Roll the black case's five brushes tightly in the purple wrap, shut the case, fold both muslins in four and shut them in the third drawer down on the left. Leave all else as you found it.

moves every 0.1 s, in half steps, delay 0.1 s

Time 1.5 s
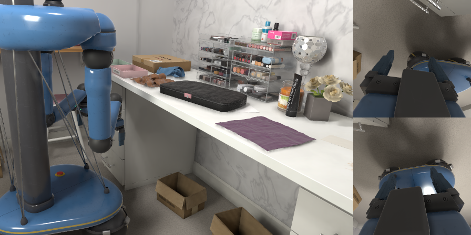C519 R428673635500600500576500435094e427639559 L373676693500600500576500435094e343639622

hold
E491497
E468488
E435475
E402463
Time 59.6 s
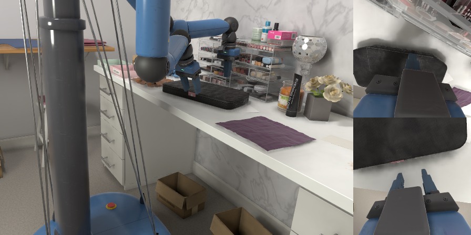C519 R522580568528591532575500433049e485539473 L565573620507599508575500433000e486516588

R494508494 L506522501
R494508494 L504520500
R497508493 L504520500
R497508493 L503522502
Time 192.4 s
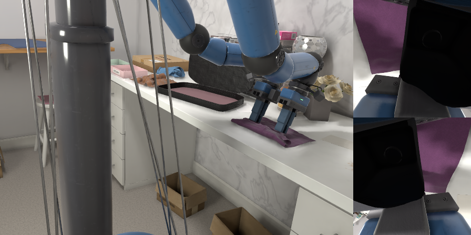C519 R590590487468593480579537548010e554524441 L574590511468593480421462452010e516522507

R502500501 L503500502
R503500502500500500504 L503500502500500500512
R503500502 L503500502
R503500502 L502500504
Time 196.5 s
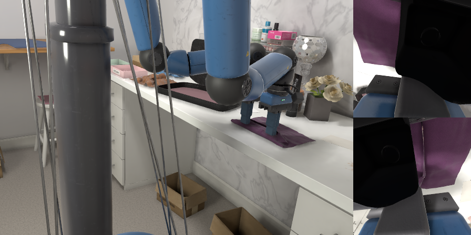C519 R580590481500600500585500552000e531537419 L565590506500600500415500448000e485537498

L500502500
hold
L500502500
hold
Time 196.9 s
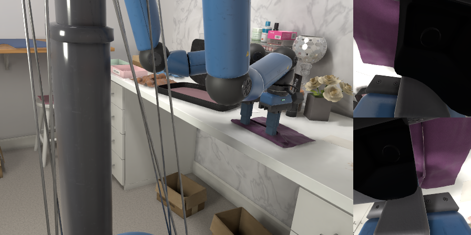C519 R580590481500600500585500552000e531537419 L565591506500600500415500448000e485537498

hold
R500500500
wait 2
R500500500 L500500500
L500502500
R500502500 L500504500
hold
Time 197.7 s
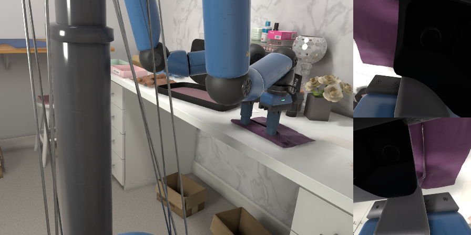C519 R580590481500600500585500552000e531537419 L565591506500600500415500448000e485537498

L500502500
hold
L500502500
R500502500 L500504500
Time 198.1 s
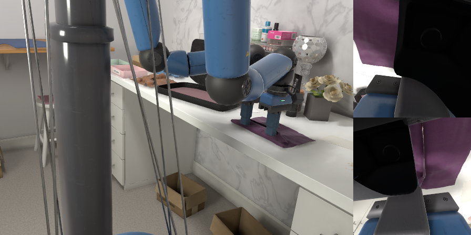C519 R580590481500600500585500552000e531537419 L565591506500600500415500448000e485537498

hold
L500502500
hold
R500500500
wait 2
R502502501
R503502502 L503502502
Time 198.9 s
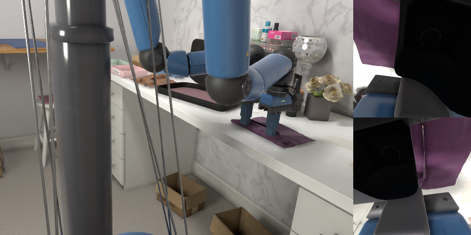C519 R580591481500600500585500552000e530537419 L565591506500600500415500448000e485537498

R505500503 L507502504
R507500504 L507502504
R507500504 L507502504
R505502503 L506504506
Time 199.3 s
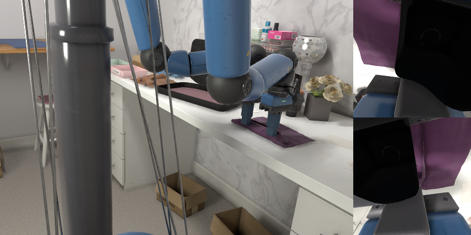C519 R581591481500600500585500552000e531537419 L566591506500600500415500448000e486537499

R505502503 L506502506
R505502503 L505502503
R507502504 L505502503
R507502504 L507504504
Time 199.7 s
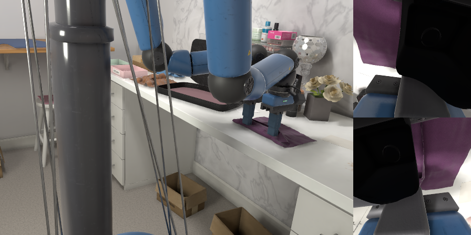C519 R582591482500600500585500552000e532537420 L567591507500600500415500448000e487536499

R507502504 L507502504
R507500504 L507502504
R505500503
hold
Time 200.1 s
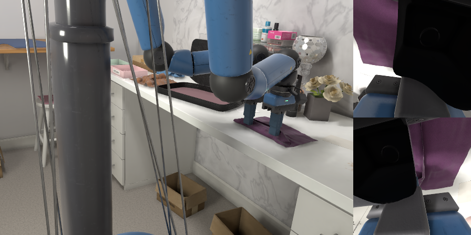C519 R583591483500600500585500552000e533537421 L568591508500600500415500448000e489536499

hold
hold
R499496502 L502498501
R501492503 L502492501
R502490501 L502488501
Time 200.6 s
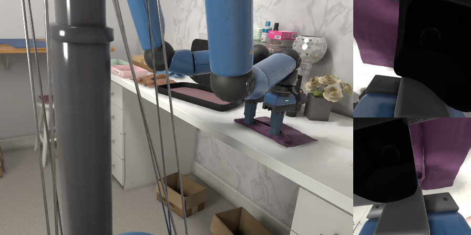C519 R584591483500600500585500552000e533537422 L569591508500600500415500448000e489536499

R500490500501500498524 L500488500500500500524
R500492500 L500492500
R502496501 L502498501
R503500502 L503500502
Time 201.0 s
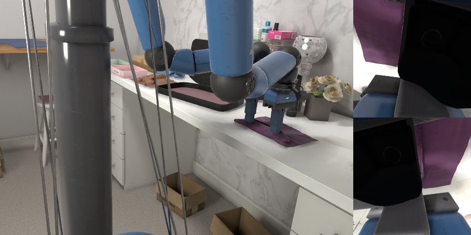C519 R584589483500600500585500552000e533537422 L569589508500600500415500448000e489536499

R503502502500500500533 L503500502500500500540
R503500502 L503500502500500500539
R503498502
R503498502 L502498501
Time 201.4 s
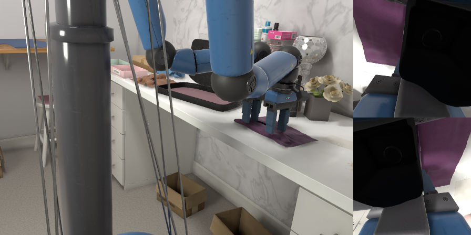C519 R585589484500600500585500552048e534536422 L570589509500600500415500448038e490535500

R503500502500500500518 L503498502500500500518
L503500502
R503500502 L503502502
R503502502 L503502502
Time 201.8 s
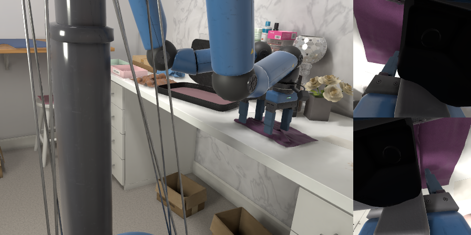C519 R585589484500600500585500552066e534536423 L570589509500600500415500448066e491535500

hold
R502500501 L502500501
R503500502 L503500502
hold
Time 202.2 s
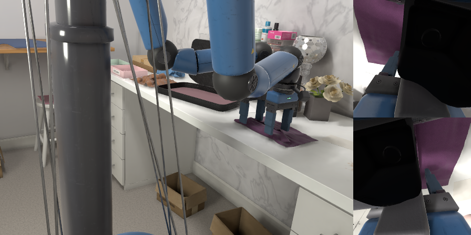C519 R586589485500600500585500552066e535536423 L571590509500600500415500448066e491535500

hold
hold
R498506499 L499506502
R497510498 L499512502
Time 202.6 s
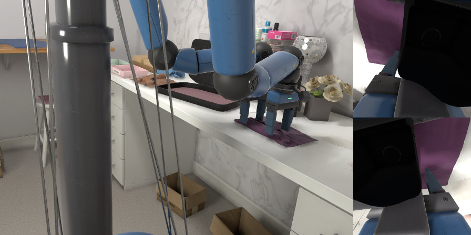C519 R586590485500600500585500552066e535536423 L571590510500600500415500448066e492535500

R497512498 L500512500
R498514499 L500512500
R500514500497498501500 L502512501
R498512499 L502510501
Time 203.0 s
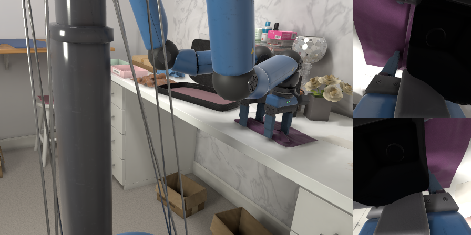C519 R586593484500600500585500552066e535536423 L571593510500600500415500448066e492535500

R499506502500500500500 L502506501
hold
R500498500
hold
hold
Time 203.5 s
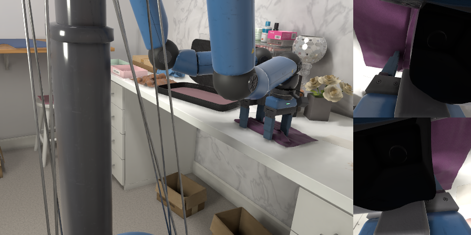C519 R586594485500600499585500552066e535536423 L572594510500600500415500448066e492535500

hold
R500500500500500500497 L498500499499500502497
hold
hold
R500500500500500500497
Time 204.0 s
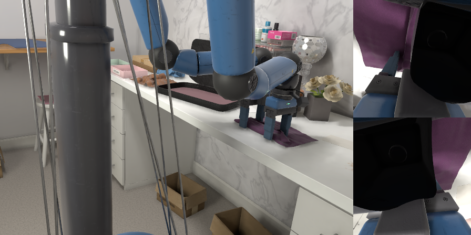C519 R586594484500600499585500552063e535536423 L571594510499600500415499448066e492535500

L500500500501500498497
hold
R500498500500500500497 L500500500500500500497
L500498500
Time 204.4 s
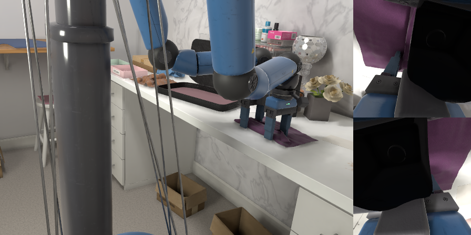C519 R586594484500600499585500552057e535536423 L571594510500600500415500448057e492535500

hold
hold
R498500499500500500497 L500500500500500500497
hold
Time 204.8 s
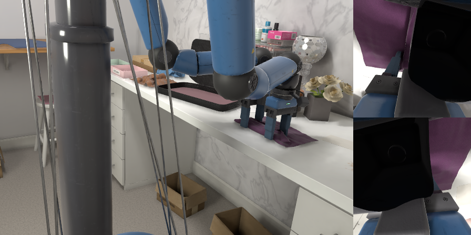C519 R586594485500600499585500552054e535536423 L572594510500600500415500448054e492535500

R500500500500500500497 L500500500500500500497
hold
R500498500500500500497 L500500500500500500497
hold
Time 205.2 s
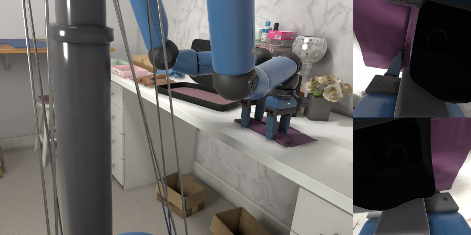C519 R586594484500600499585501552048e535536423 L572594510500600500415500448048e492535500

L500498500500500500497
hold
hold
R500500500500500500497 L498500499500500500497
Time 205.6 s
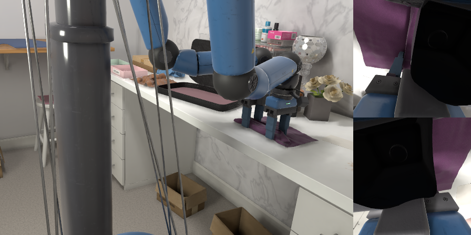C519 R586594484500600499585500552048e535536423 L572594510500600500415500448045e492535500

hold
R500500500500500500497 L500500500
hold
hold
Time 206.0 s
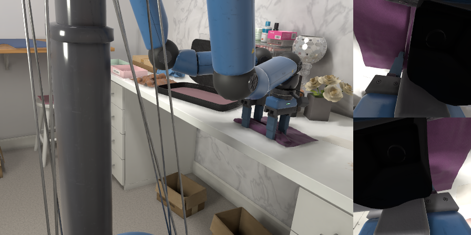C519 R586594485500600499585500552043e535536423 L571594510500600500414500448044e492535500

R498500499500500500497
hold
R500500500500500500497 L500500500500498500497
hold
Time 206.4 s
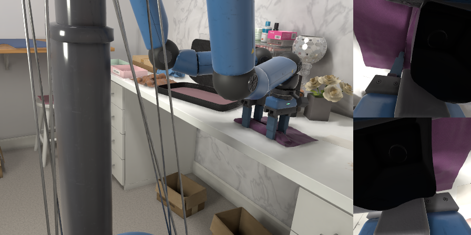C519 R586594484500600499585500552039e535536423 L572594510500600500415500448042e492535500

hold
L500498500500500500497
hold
hold
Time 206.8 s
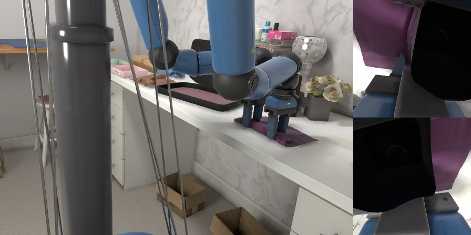C519 R586594484500600499585500552037e535536423 L572594510500600500415500448037e492535500

hold
R500500500500500500497 L500500500500500500497
hold
hold
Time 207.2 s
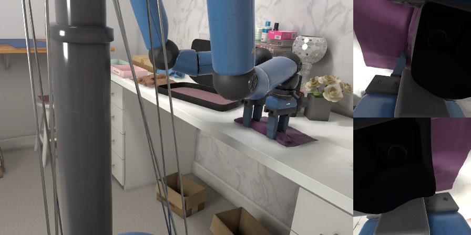C519 R586594484500600499585501552037e535536423 L572594510500600500415500448034e492535500

hold
hold
R500498500500500500497
hold
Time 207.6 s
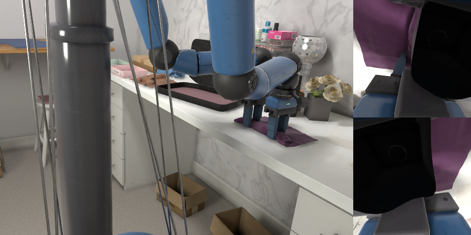C519 R586594484500600499585501552032e535536423 L572594510500600500415500448034e492535500

hold
hold
hold
hold
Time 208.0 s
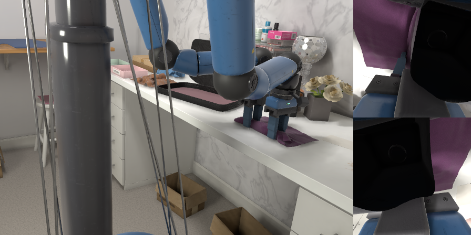C519 R586594484500600499585501552032e535536423 L572594510500600500415500448034e492535500

hold
hold
hold
hold
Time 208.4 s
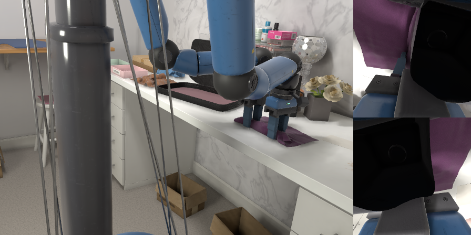C519 R586594485500600499585501552032e535536423 L572594510500600500415500448034e492535500

hold
hold
hold
hold
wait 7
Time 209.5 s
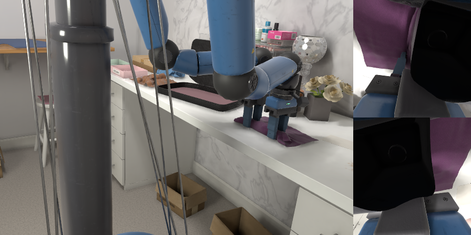C519 R586594484500600499585501552032e535536423 L572594510500600500415500448034e492535500

hold
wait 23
R500500500500500500497 L500498500500500500497
hold
hold
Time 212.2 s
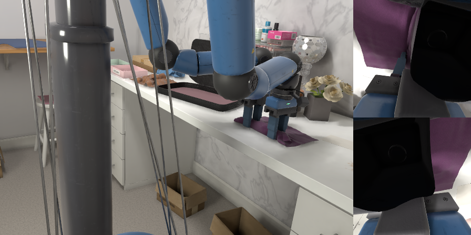C519 R586594484500600499585501552031e535536423 L572594510500600500415500448034e492535500

L500500500500500500497
hold
hold
R498500499500500500497 L500500500500500500497
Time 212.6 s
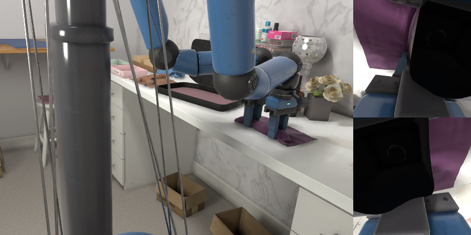C519 R586594485500600499585500552029e535536423 L572594510500600500415500448029e492535500

hold
hold
hold
hold
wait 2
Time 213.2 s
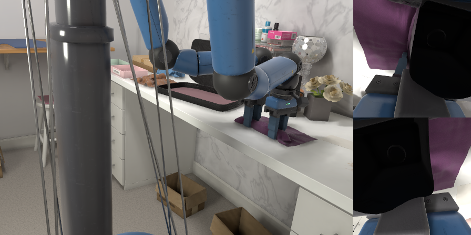C519 R586594484500600499586500552027e535536423 L572594510499600500415499448028e492535500

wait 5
L500500500
Re500490500 L500502500e498490499
R500502500e500478500 Le500478500
Re502470501 Le500470500
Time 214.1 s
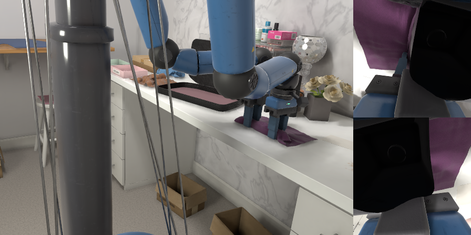C519 R586594484500600499586500552027e535535423 L572594510499600500415499448028e492534500

R498500499e502470501 L500500500e500470500
Re500472500 Le500472500
Re502478501 Le502478501
R500498500
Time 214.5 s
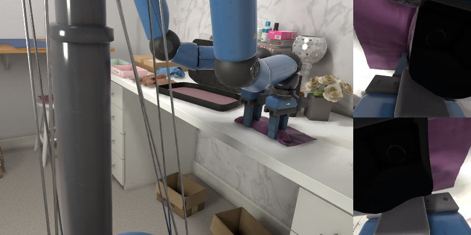C519 R586594484500600499586500552027e535529424 L572594510499600500415499448028e493527500

hold
hold
R498500499
hold
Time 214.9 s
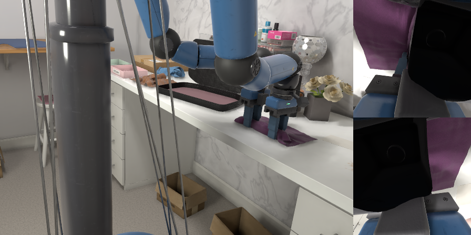C519 R586594484500600499586500552027e535527424 L572594510499600500415499448028e493526500

hold
hold
R497498498497498505500 L497498498498498503500
R493496496494498510500 L493496496495498509500
R491496495493500512500 L493496496493500512500
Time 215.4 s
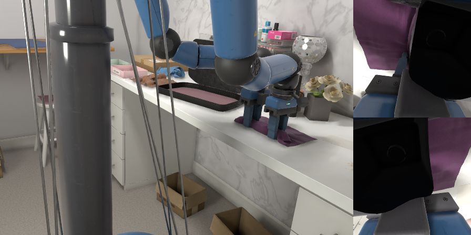C519 R585594484499600499585502552027e535527424 L571594510498600499415498448028e493526500

R491496495493500512500 L493496496493500512500
R491496495493500512500 L493496496494498510500
R491496495493500512500 L491496495494498510500
R491496495493498512497 L491496495494500510500
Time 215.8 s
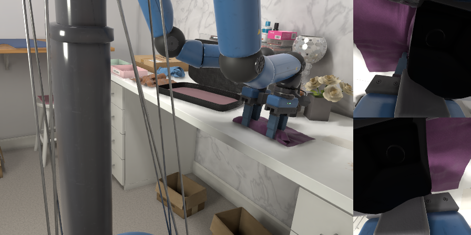C519 R584593483490599493585512551027e538526427 L569593508489599494415488448028e497525501

R491496495495498513500 L491496495493500512500
R491496495495500513500 L493496496493498512500
R493494496494500510500 L493496496494498510500
R491496495494500510500 L491498495493500512500
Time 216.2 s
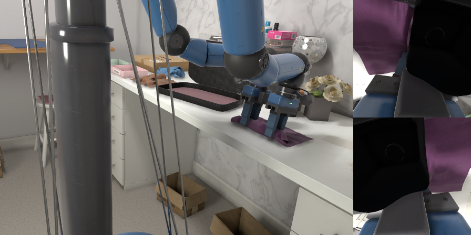C519 R582593482480597488583523551027e541524429 L567592507481597488417478449028e501523502

R490496494493500512500 L491496495493500512500
R490496494493498512500 L491496495494500510500
R491496495493498512500 L491498495494500510500
R491496495493500512500 L491496495493498512500
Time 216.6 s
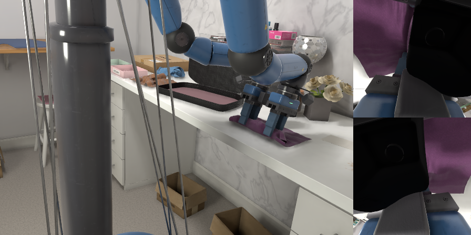C519 R580592481472595483581532549027e544523432 L565592506472595483419468451028e504521503

R491496495493500512500 L491496495495498513500
R491498495493500512500 L491498495496500511500
R491496495493500512500 L491496495494500510500
R490496494494500510500 L490498494494500510500
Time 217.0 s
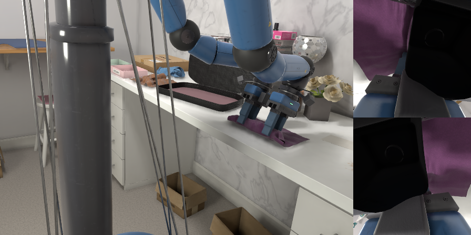C519 R578592480464591478577542547027e547521435 L564591505464591479423458452028e508519504

R491496495494498510500 L491498495494500510500
R491496495494498510500 L491496495494500510500
R491496495494500510500 L491496495494500510500
R491498495494500510500 L492498493494498510500
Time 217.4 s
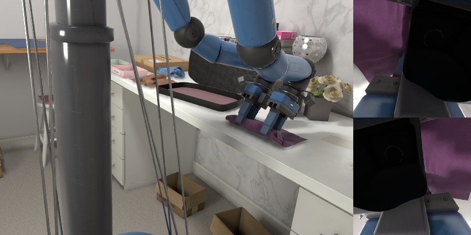C519 R576591479457586473573551545027e550519438 L561591504457586474426449455028e512517505

R491498495493500512500 L490498494494498510500
R490496494493500512500 L490496494493500512500
R488496493493500512500 L488496493493500512500
R488498493493500512500 L488498493493500512500
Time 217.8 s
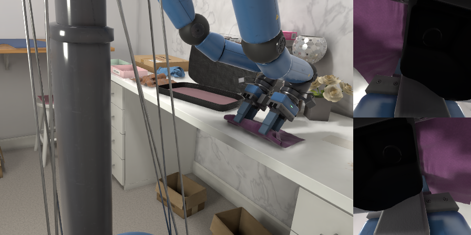C519 R574591478450581469569559542027e553516441 L559591502449581469431441458028e516514506

R488496493492500514500 L488498493493500512500
R488496493492500514500 L489498491493500512500
R488496493493500512500 L488496493493500512500e533468508
L491498495e523478504
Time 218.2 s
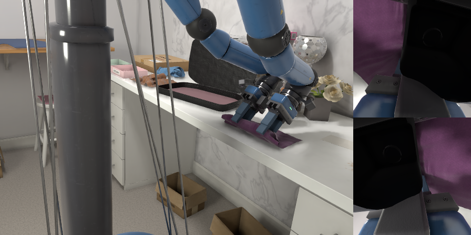C519 R572590476442573464562568538027e557512444 L557590501442574465437432461028e521510508

R498498499499500502500 L497500498499500502500e506492501
Le500502500
hold
hold
